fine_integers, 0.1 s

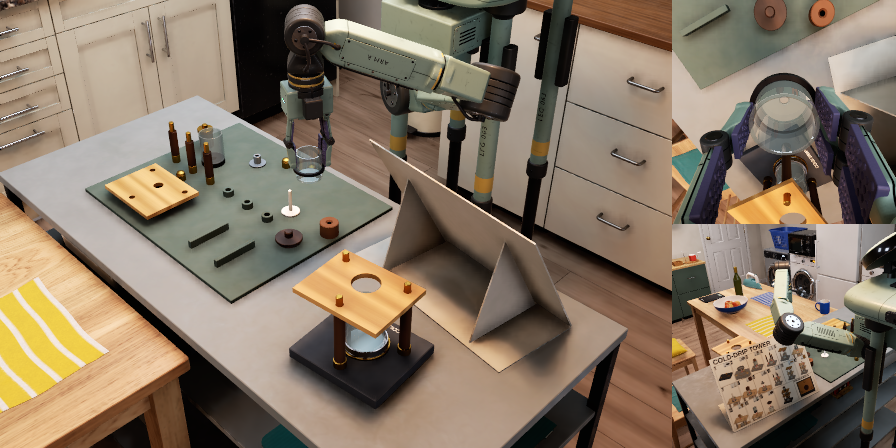R 629 105 1067, 0 -1 -100, -90 43 0, 48. Base. Camera 1470 1071 1828, -56 -59 -58, -72 69 -1
62949,10494,106696,16759,-26486,64,4837,0,0,0

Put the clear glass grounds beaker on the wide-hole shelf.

65041,16018,106596,16820,-26541,-12,3920,-14,8,2
